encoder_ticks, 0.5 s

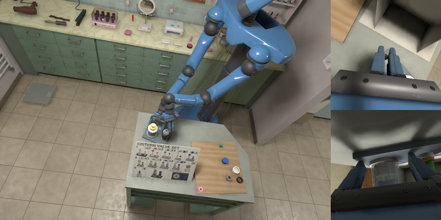R joints -27 33 51 12 -38 -17, 686 126 884, 57 44 -69, -61 79 0, 94. L joints -11 36 78 -40 -108 -107, 647 249 1048, 13 60 -79, 98 -22 -1, 12. Torso joints 732. Base. Camera 1170 714 2287, -38 -41 -83, -86 49 15
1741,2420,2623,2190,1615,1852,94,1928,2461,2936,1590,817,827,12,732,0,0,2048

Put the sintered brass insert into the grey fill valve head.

1742,2429,2590,2191,1622,1847,94,1910,2495,2850,1597,846,878,0,732,0,0,2048
